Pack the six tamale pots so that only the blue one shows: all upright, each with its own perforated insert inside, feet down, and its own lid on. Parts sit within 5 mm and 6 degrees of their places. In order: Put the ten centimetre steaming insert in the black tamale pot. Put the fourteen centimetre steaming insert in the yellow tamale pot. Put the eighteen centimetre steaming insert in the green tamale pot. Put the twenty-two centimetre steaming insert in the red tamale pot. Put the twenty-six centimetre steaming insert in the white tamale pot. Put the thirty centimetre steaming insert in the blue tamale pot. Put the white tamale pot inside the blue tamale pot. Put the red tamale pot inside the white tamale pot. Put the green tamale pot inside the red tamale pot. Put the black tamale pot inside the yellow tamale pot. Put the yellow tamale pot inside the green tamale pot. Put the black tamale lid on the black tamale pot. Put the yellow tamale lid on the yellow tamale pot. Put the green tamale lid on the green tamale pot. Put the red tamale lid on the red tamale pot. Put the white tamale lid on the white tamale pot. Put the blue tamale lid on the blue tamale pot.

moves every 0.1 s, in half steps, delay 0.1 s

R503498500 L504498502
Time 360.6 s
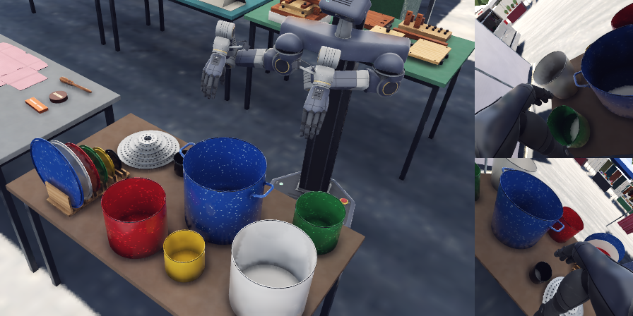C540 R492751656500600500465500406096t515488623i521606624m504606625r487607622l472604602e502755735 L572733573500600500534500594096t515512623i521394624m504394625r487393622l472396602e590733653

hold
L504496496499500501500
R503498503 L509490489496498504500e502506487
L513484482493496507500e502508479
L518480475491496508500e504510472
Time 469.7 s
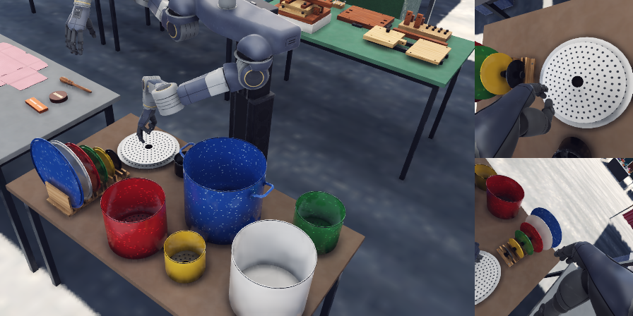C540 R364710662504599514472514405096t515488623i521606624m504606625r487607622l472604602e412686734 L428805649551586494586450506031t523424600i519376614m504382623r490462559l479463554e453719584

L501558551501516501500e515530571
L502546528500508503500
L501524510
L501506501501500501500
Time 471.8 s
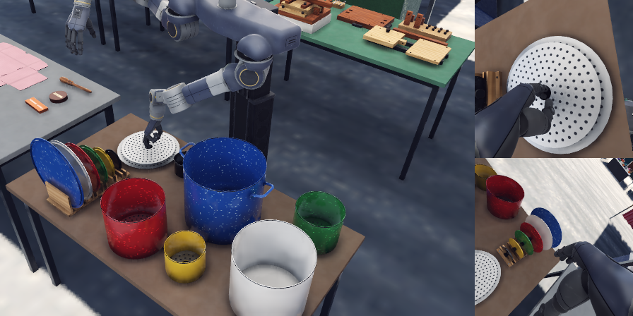C540 R364710662504599514472514405096t515488623i521606624m504606625r487607622l472604602e412686734 L431827660549586487587450494030t523424600i520374613m504384624r490462559l479463554e458730603

Li507490492m499508501
Li509490491m497511502
Li510491491m496514502
Li511493493m494514503
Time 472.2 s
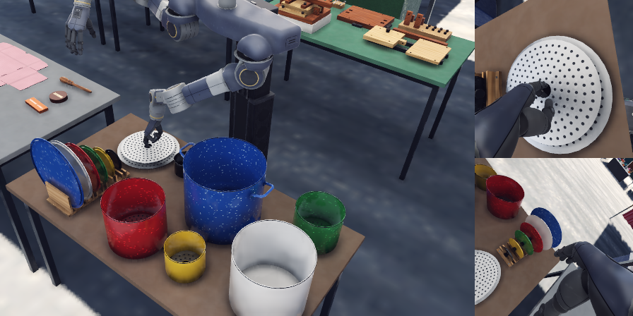C540 R364710662504599514472514405096t515488623i521606624m504606625r487607622l472604602e412686734 L431827660549586487587450494032t523424600i524369610m506386624r490462559l479463554e458730603

Li511491491m493514503
Lm493514503
hold
hold
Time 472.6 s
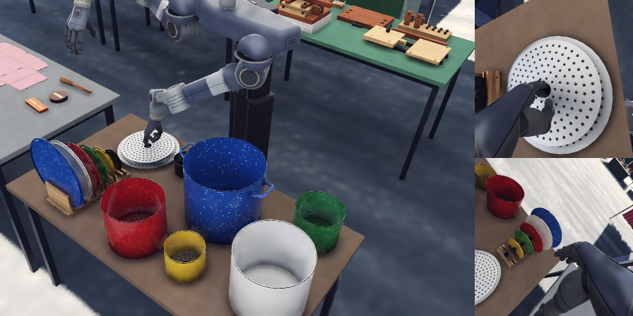C540 R364710662504599514472514405096t515488623i521606624m504606625r487607622l472604602e412686734 L431827660548587487587451494032t523424600i524369609m506386624r490462559l479463554e458730602

L503478500
L503454500
L503430500i511491490m493514502e477462478
L503412500i510491490m493514502e474450475
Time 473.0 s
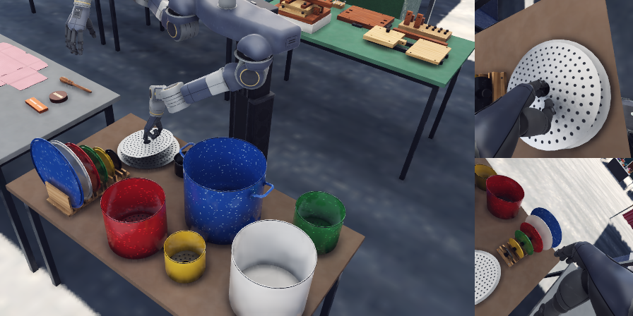C540 R364710662504599514472514405096t515488623i521606624m504606625r487607622l472604602e412686734 L431821661549586487587451494031t523424600i525368609m505389624r490462559l479463554e457728600

L501398499e477448472
L502392496i510490491m493512503e480448470
L505398482i510491491m493511503e483450458
L505406465i511491491m493510503e486450450
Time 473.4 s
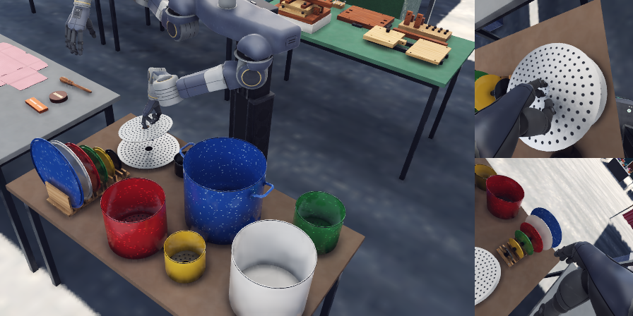C540 R364710662504599514472514405096t515488623i521606624m504606625r487607622l472604602e412686734 L431799660548587487587451494031t523424600i524368608m505389624r490462559l479463554e452717594

L506414445i511491491
L509420428m494512503
L513428414500498500500m494513502
L514436407500496500500m494515502e519464409
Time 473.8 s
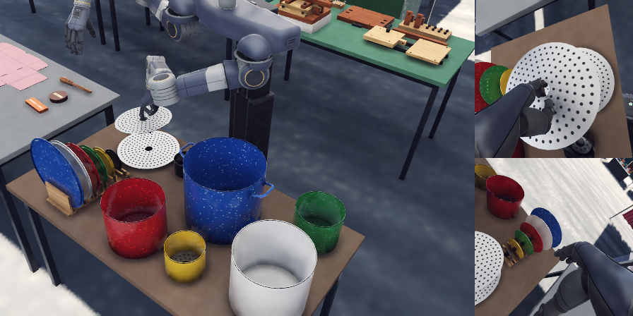C540 R364710662504599513472514405096t515488623i521606624m504606625r487607622l472604602e412686734 L432781647548587487587451495031t523424600i524368608m504388625r490462559l479463554e450707579

L517444404500494497500e526462410
L520450402500494497500m494515502
L523456402500492500500m494514502
L525458400499492501500m494513502e554476411
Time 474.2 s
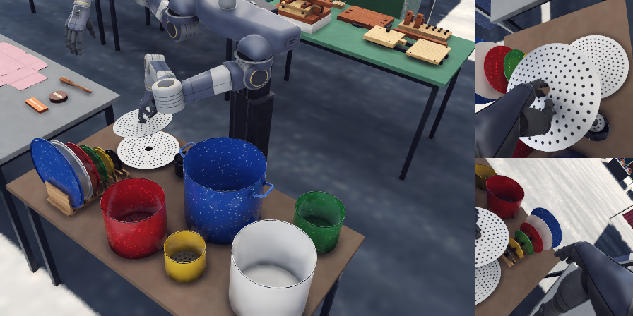C540 R364710662504599513472514405096t515488623i521606624m504606625r487607622l472604602e412686734 L436769625549586490587450498030t523424600i524369609m504390624r490462559l479463554e456700558

L529462399500490500500e564474413
L530464398500488500500m494511503e572472416
L533466398500488500500e580478422
L536468398500488500500m494510503e590482429
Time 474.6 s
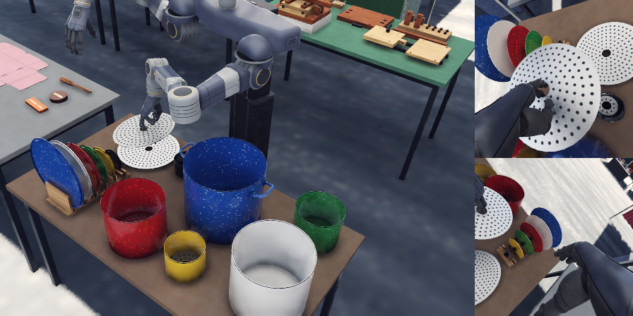C540 R364710662504599514472514405096t515488623i521606624m504606625r487607622l472604602e412686734 L442761603550587494587451506030t523424600i524369609m504389625r490462559l479463554e471694538

L539470398500486500500e598480435
L544474398500484500500m494513502e608482443
L546476400500482500500m494514502e613484451
L550476401500480500500e620484462
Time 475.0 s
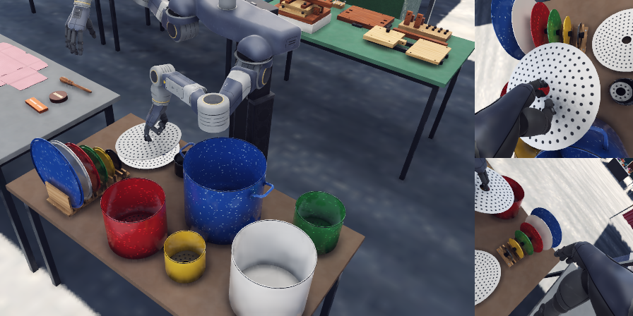C540 R364710662504599513472514405096t515488623i521606624m504606625r487607622l472604602e412686734 L450755581550587501586451515031t523424600i524369609m504389625r490462559l479463554e493690524

L553478401500480500500m494514502e624490472
L556480404500480500500m494514502e622492484
L558482404501478501500e622490498
L563484406501476501500
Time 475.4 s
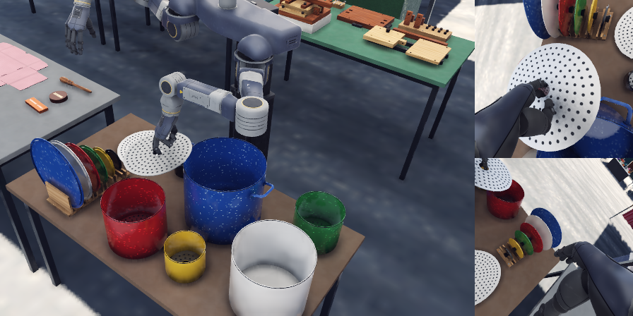C540 R364710662504599514472514405096t515488623i521606624m504606625r487607622l472604602e412686734 L462751560549587509582450528030t523424600i524369609m504390625r490462559l479463554e520688517

L565484409500474500500
L568486409500474500500m494513502e607498526
L570488410500474500500m494512502e599496533
L572490413500472500500e594496539
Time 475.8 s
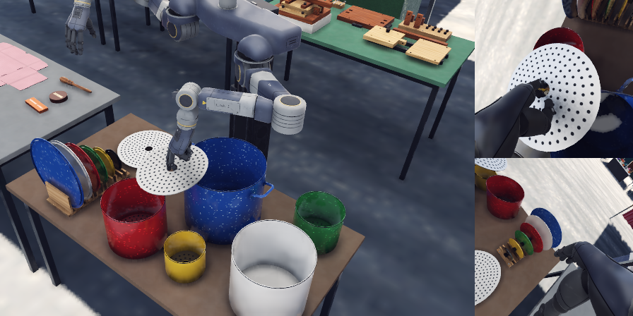C540 R364710662504599514472514405096t515488623i521606624m504606625r487607622l472604602e412686734 L476748540546587520575450543030t523424600i524369609m504390625r490462559l479463554e546688521

L576490418500470500500e586498543
L579492418500470500500m494511503e576502544
L582494421501470501500e566504545
L585496424501468501500e558502544
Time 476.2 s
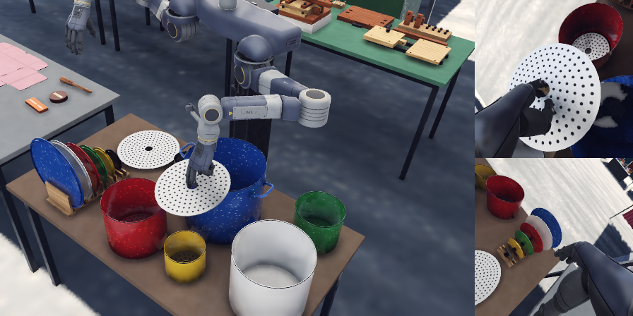C540 R364710662504599514472514405096t515488623i521606624m504606625r487607622l472604602e412686734 L492746522540586530564450558030t523424600i524369609m504389625r490462559l479463554e565687530

L586498425499468501500m494513502
L587500429499468501500m494514502
L590502432500468500500e536506535
L591504434500466500500e529502531
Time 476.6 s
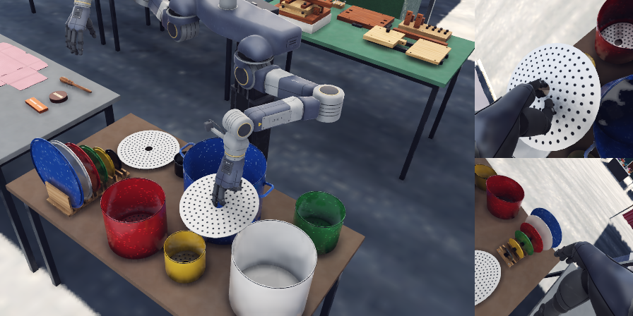C540 R364710662504599514472514405096t515488623i521606624m504606625r487607622l472604602e412686734 L511746506531586540548449572030t523424600i524369609m504390625r490462559l479463554e576689540

L593506435500466500500m494514502e520500525
L594510439500466500500e519506520
L595514444500466500500e514512517
L592522446500466500500m494513502e511512512
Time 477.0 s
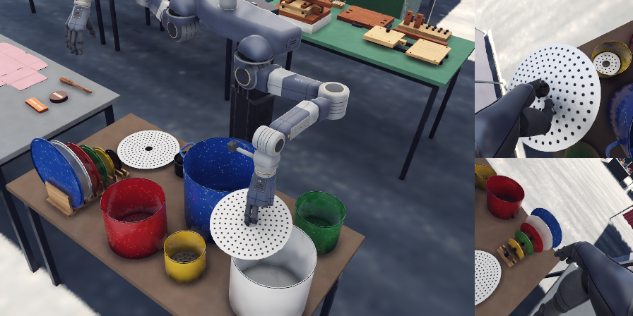C540 R364710662504599514472514405096t515488623i521606624m504606625r487607622l472604602e412686734 L531748492519586548528448581030t523424600i524369609m504390625r490462559l479463554e582690546

L581530457500470500500e505520506
L562532467499478501500e503514503
L537538481499486501500
L519530491m494512502
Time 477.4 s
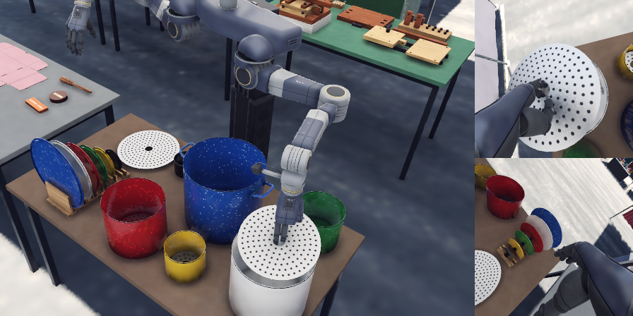C540 R364710661504599514472514405096t515488623i521606624m504606625r487607622l472604602e412686734 L546756483508585552511447584030t523424600i524369609m504390625r490462559l479463554e583694547

L507518499499498499500
L501504501499500499500
hold
Lm494511502
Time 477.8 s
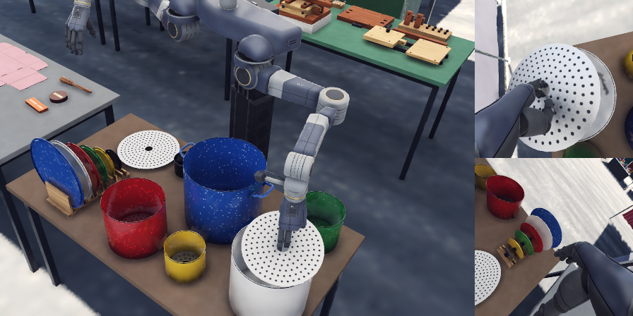C540 R364710661504599514472514405096t515488623i521606624m504606625r487607622l472604602e412686734 L548759483508585552510447584030t523424600i524369609m504390625r490462559l479463554e583696547

L500498503
L498498507i507494494m496507502
L488502522m497505501
L479510536
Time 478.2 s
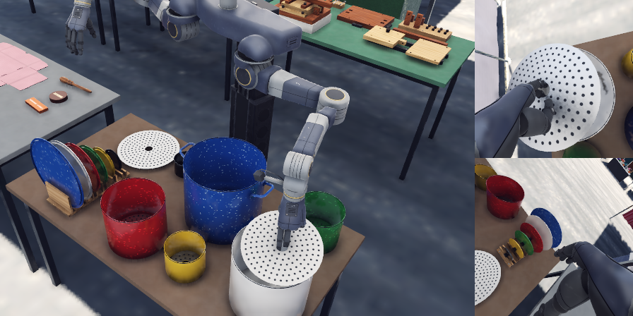C540 R364710661504599514472514405096t515488623i521606624m504606625r487607622l472604602e412686734 L547759483508585552510448585030t523424600i524370609m504389625r490462559l479463554e583696548

L480528535
L488546525i507494495
L494560511i507495496e499524501
L500566503m498504501
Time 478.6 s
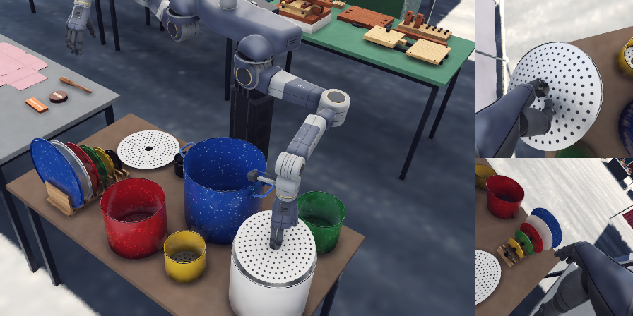C540 R364710662504599514472514405096t515488623i521606624m504606625r487607622l472604602e412686734 L543767490508585552510447585031t523424600i524369608m505388624r490462559l479463554e585700550

L501576501
L500588503
L501594501i506494495e486546497
L501596501e483546497
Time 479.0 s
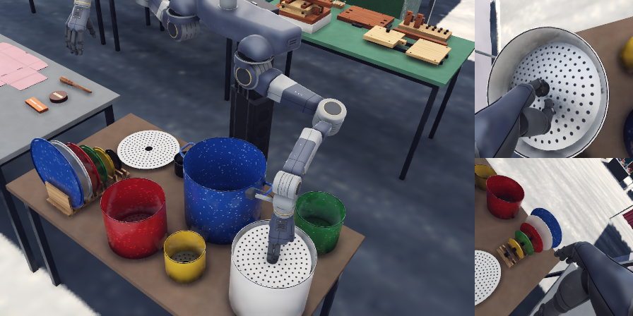C540 R364710661504599514472514405096t515488623i521606624m504606625r487607622l472604602e412686734 L543786490508585552510447584031t523424600i525368608m506387624r490462559l479463554e583708550

L501598501i506494494e480550497
L500600500i506494494e476550495
L501598499i505494494e472550496
L500594500i505496496e469548496
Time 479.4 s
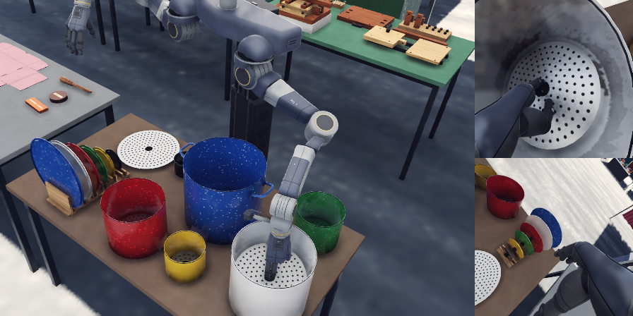C540 R364710662504599514472514405096t515488623i521606624m504606625r487607622l472604602e412686734 L543808489508585552510447584032t523424600i525367607m506387624r490462559l479463554e578719548

L501578501i505497497
L501556501i505498499m497505502
L501528501i504500500m497504501
Li504501501
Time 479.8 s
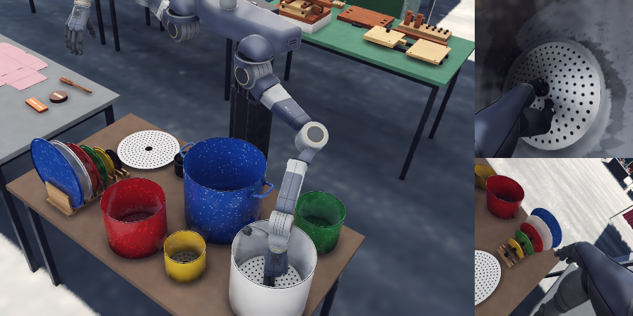C540 R364710661504599514472514405096t515488623i521606624m504606625r487607622l472604602e412686734 L543824489508585552510447584032t523424600i525369608m506387624r490462559l479463554e572728547

Li504498499
Li503497498
Li502494496
Li501493494m498504501
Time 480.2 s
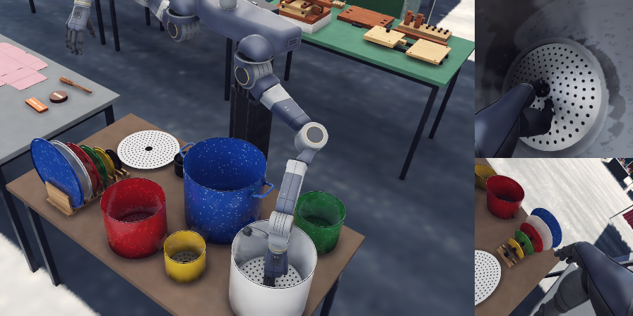C540 R364710662504599514472514405096t515488623i521606624m504606625r487607622l472604602e412686734 L543824490508585552510447585030t523424600i526370610m505388624r490462559l479463554e571729547

Li501493494
Li502493494
Li504493494
L500504497i507490490
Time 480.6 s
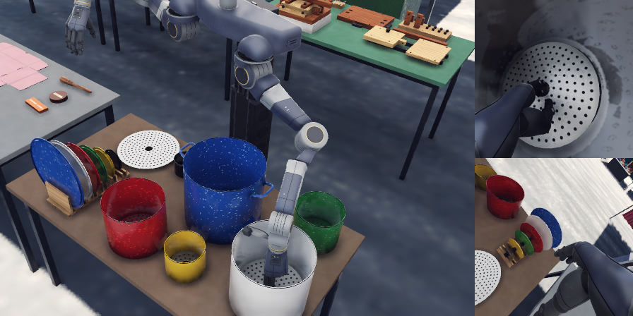C540 R364710662504599514472514405096t515488623i521606624m504606625r487607622l472604602e412686734 L543824489508585552510447585033t523424600i523366607m506387624r490462559l479463554e571729547

L499514493i509491491
L499516493i510493492
Li510496495
Li510497496m496506502
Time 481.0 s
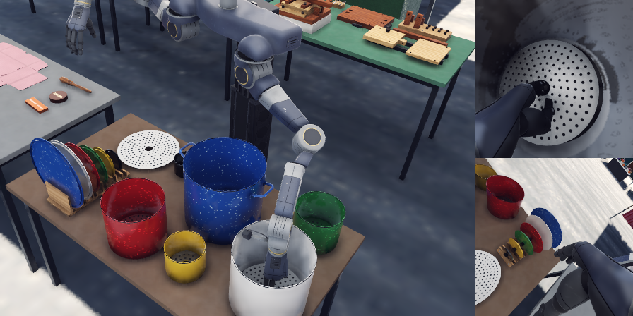C540 R364710662504599514472514405096t515488623i521606624m504606625r487607622l472604602e412686734 L543827489508585552510447584035t523424600i525364606m507385623r490462559l479463554e569730546

hold
L500498500i508496496
Li506496496
Li499510508m496500501
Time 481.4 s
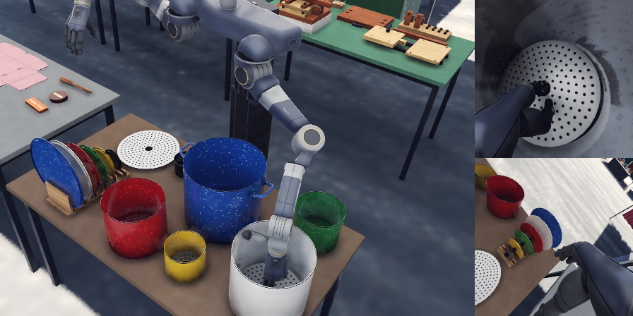C540 R364710662504599514472514405096t515488623i521606624m504606625r487607622l472604602e412686734 L543827488508585552510447585033t523424600i527367608m507386624r490462559l479463554e569730546

Li496509507m496497500
Li494510507m497494499
Li493511506m501492497
Li497511506m504495498
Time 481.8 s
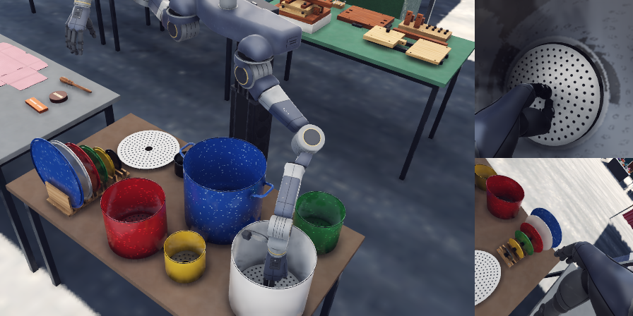C540 R364710662504599514472514405096t515488623i521606624m504606625r487607622l472604602e412686734 L543827488508585552510448585030t523424600i521377616m504382623r490462559l479463554e569730546

Li501505503m502500500
Li503499500m499503501
Li503497498
hold
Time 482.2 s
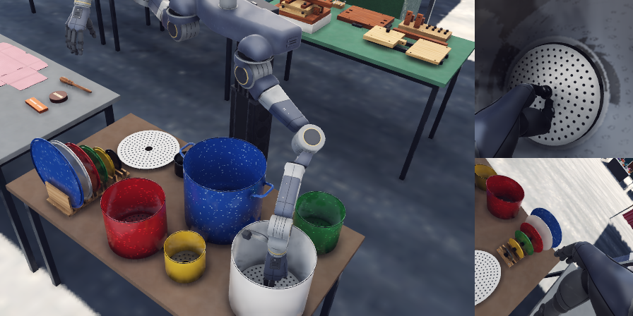C540 R364710662504599514472514405096t515488623i521606624m504606625r487607622l472604602e412686734 L543826488508585552510448585027t523424600i521383619m505380623r490462559l479463554e569730546

Li501498499
hold
hold
hold
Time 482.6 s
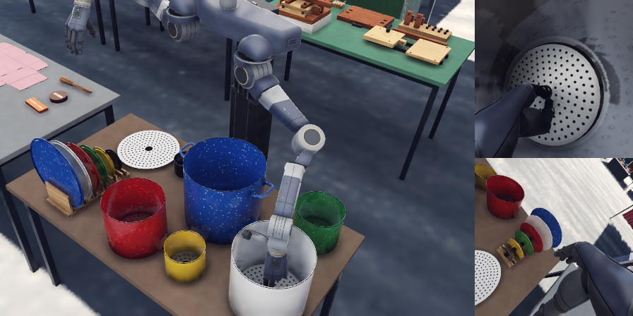C540 R364710662504599514472514405096t515488623i521606624m504606625r487607622l472604602e412686734 L543826488508585552510448585028t523424600i523382619m504381623r490462559l479463554e569730546

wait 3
L494500500
L490500495
hold
hold
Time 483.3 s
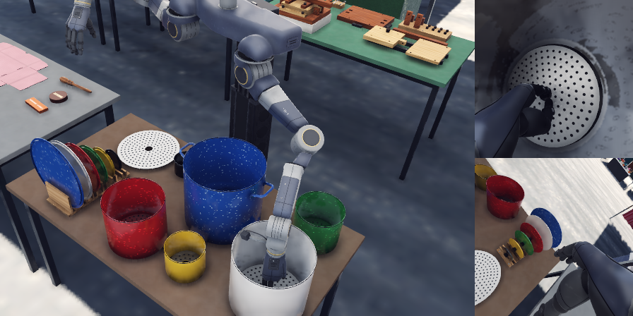C540 R364710662504599514472514405096t515488623i521606624m504606625r487607622l472604602e412686734 L542827487508585552510448585028t523424600i522382619m504381623r490462559l479463554e568731546

Li501497498
Li501495497
L501498501i500499499
L501496501
L504492499i500501500
L506482500i500498499
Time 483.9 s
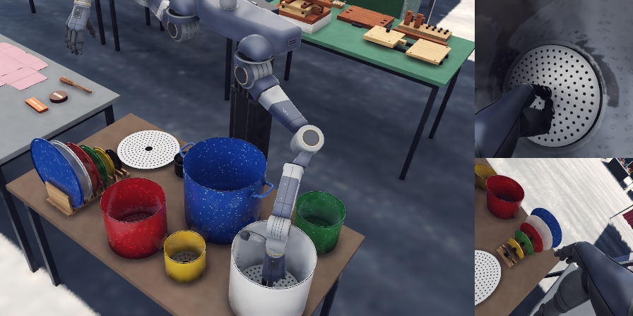C540 R364710662504599514472514405096t515488623i521606624m504606625r487607622l472604602e412686734 L542826487508585552510448585027t523424600i523383619m504381623r490462559l479463554e568730546

L503472503
L500456503e520474501
L501440501e525464501
L501418501e531456504
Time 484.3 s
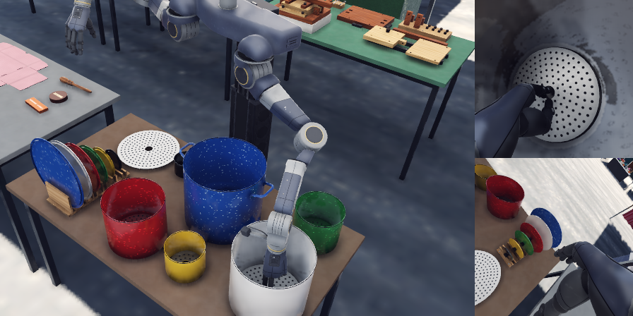C540 R364710662504599514472514405096t515488623i521606624m504606625r487607622l472604602e412686734 L542820487508585551510448585028t523424600i523381618m504381623r490462559l479463554e571727546

L501400501e532450505
L501390501e531446507
L500388503e527444505
L496390504e523444504
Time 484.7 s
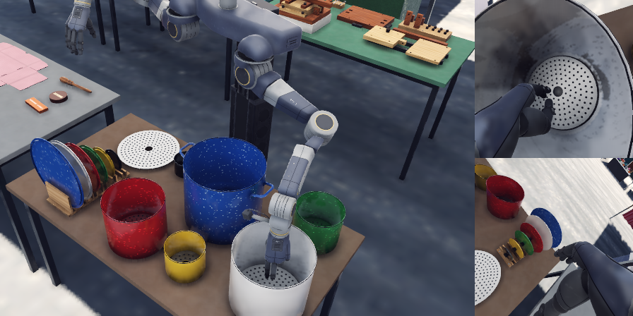C540 R364710662504599514472514405096t515488623i521606624m504606625r487607622l472604602e412686734 L542800487508586551510448585028t523424600i523381618m504381623r490462559l479463554e578716548

L490394507500502500500e516446499
L473404517500508500500e511454500
L452418528501512501500e504462496
L431436540500518500500e495466486
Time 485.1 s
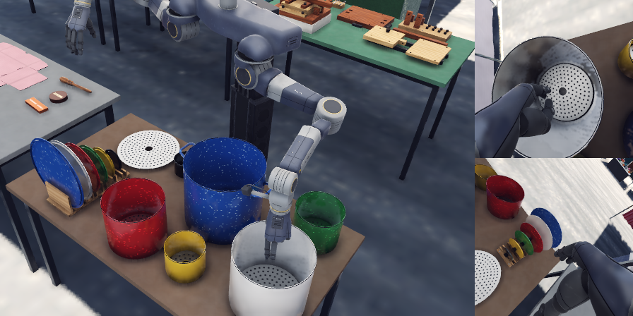C540 R364710662504599514472514405096t515488623i521606624m504606625r487607622l472604602e412686734 L539777489510586550512449585028t523424600i523381618m504381623r490462559l479463554e583705548

L416450548500522500500
L410466556500524500500
L407478559500524500500
L409486563500526500500e471490466
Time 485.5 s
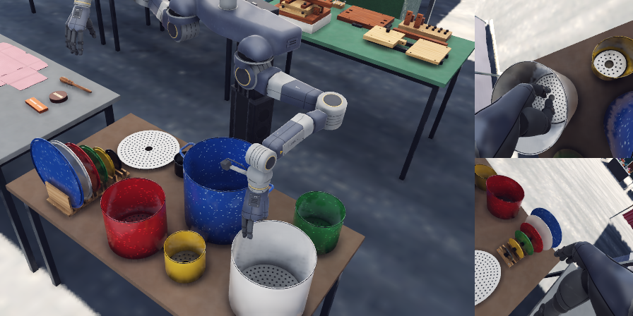C540 R364710662504599514472514405096t515488623i521606624m504606625r487607622l472604602e412686734 L522766499518586548525449582028t523424600i523381618m504381623r490462559l479463554e581700545

L410492565500526500500e464494462
L413498568500526500500e460502460
L413502571500528500500e451504456
L415506574500528500500e444504454
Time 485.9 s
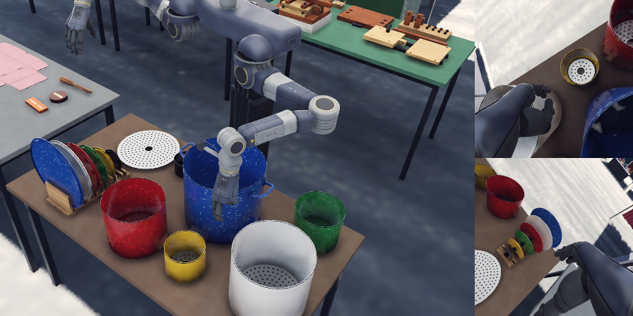C540 R364710662504599514472514405096t515488623i521606624m504606625r487607622l472604602e412686734 L502764513527586543540449576028t523424600i523381618m504381623r490462559l479463554e573699537

L417508575499526501500e436508455
L420512578499526501500e429514457
L424514580500528500500e419514458
L426516582500528500500e412518462
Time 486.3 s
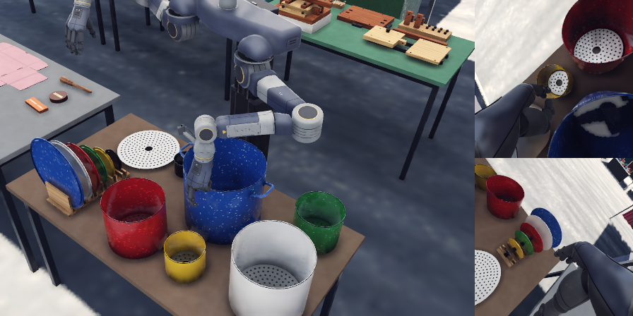C540 R364710662504599514472514405096t515488623i521606624m504606625r487607622l472604602e412686734 L484766529536587535555450567028t523424600i523381618m504381623r490462559l479463554e559700527

L429518585499528501500e406518467
L433522587499528501500e399518474
L435522588499526501500
L439524590500526500500
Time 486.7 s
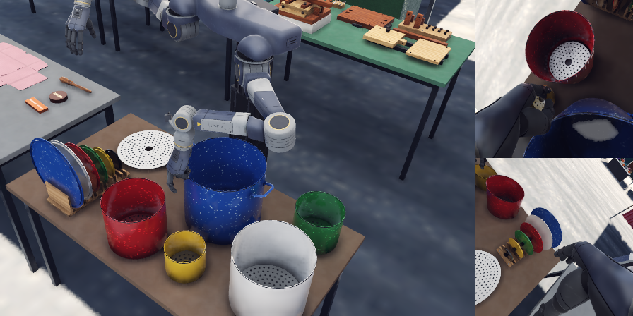C540 R364710662504599514472514405096t515488623i521606624m504606625r487607622l472604602e412686734 L468770547542587526568450553028t523424600i523381618m504381623r490462559l479463554e538704520

L443526591500528500500
L445526593499528501500e385522512
L447528596499526501500e385518520
L450530596499526501500e389520530
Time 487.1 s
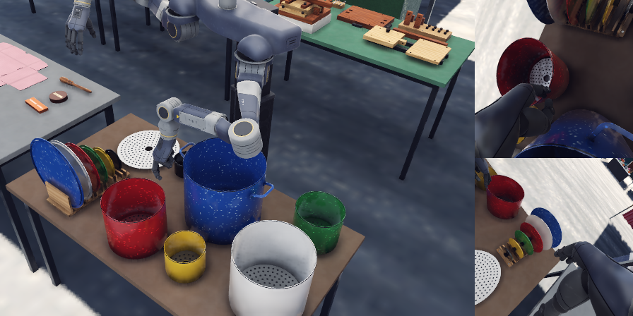C540 R364710662504599514472514405096t515488623i521606624m504606625r487607622l472604602e412686734 L455776566547587516578450538028t523424600i523381618m504381623r490462559l479463554e513710520

L456532596500526500500
L460532598500526500500
L461532599499526501500
L464534599499526501500e410518565
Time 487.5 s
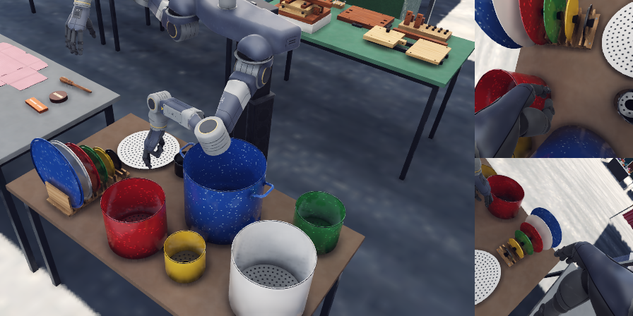C540 R364710662504599514472514405096t515488623i521606624m504606625r487607622l472604602e412686734 L444783587550586506584450523028t523424600i523381618m504381623r490462559l479463554e490715528

L467536599499526501500e417516572
L471538601499526501500e428520575
L474538601500526500500e435520583
L478540600500524500500e443520589
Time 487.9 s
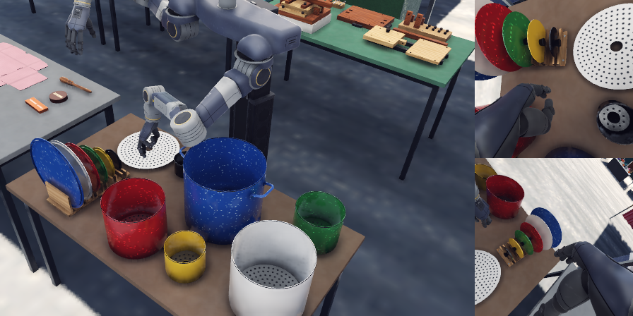C540 R364710662504599514472514405096t515488623i521606624m504606625r487607622l472604602e412686734 L436791609550586494586450506028t523424600i523381618m504381623r490462559l479463554e471719545

L480542601500524503500e452520592
L482544601500524503500e460518595
L485546599501524501500e467518599
L487548597501522501500e475518602
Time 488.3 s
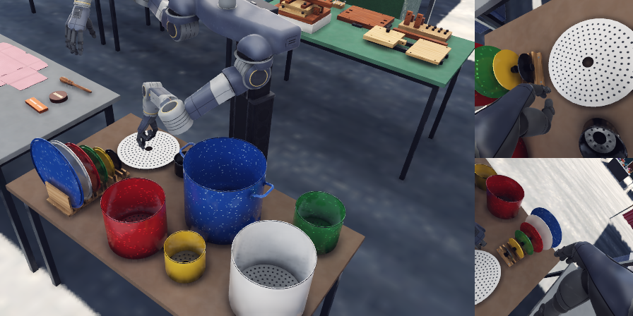C540 R364710662504599514472514405096t515488623i521606624m504606625r487607622l472604602e412686734 L431801631549586484586450490028t523424600i523381618m504381623r490462559l479463554e460724565

L490552594500522500500e487520606
L493558586499520501500e497520605
L495562573500516503500e507522595
L497558547503510503500e512522568
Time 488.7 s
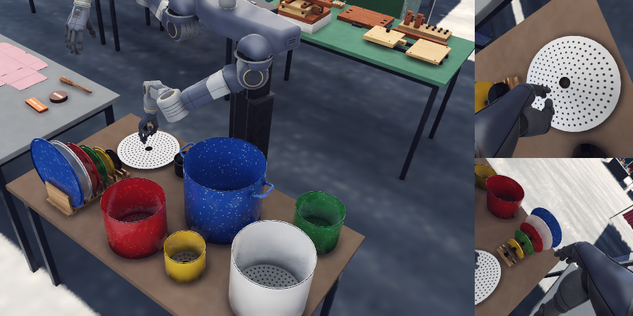C540 R364710662504599514472514405096t515488623i521606624m504606625r487607622l472604602e412686734 L428812651546585475583449476028t523424600i523381618m504381623r490462559l479463554e456728588

L501548518501504501500
L500526503
hold
hold
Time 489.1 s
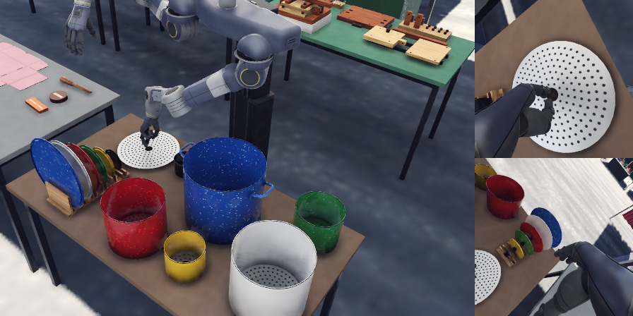C540 R364710662504599514472514405096t515488623i521606624m504606625r487607622l472604602e412686734 L427823657544586473582449472028t523424600i523381618m504381623r490462559l479463554e459732599

hold
hold
hold
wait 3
Li499507504m500506502
